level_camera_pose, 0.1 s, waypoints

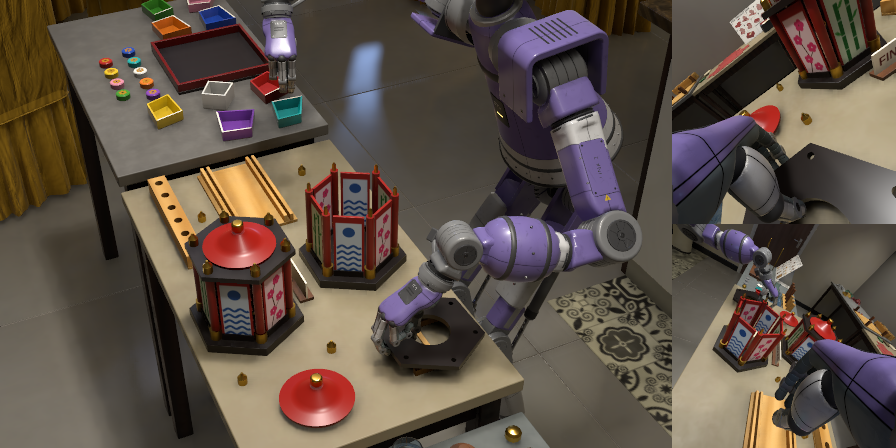R -122 1048 1836, 0 100 0, 6 0 -100, 9, tips 13 37 124, 21 62 126, 4 59 126, -10 40 66. L 91 1267 1285, 0 100 0, 91 0 40, 43, tips 18 -19 126, 21 -77 126, 3 -76 127, -10 -40 66. Base. Camera 1270, -1 61 79, 100 2 0
R470762709500600500506500400009t500500500i500500500m500500500r500500500 L523817571500600500591500540043t500500500i500500500m500500500r500500500 B500500500

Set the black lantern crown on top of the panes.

R470762709500600500505500400009t500499500i501501499m500500499 L523813571500600500592500539029t500480496i500508499m500509498
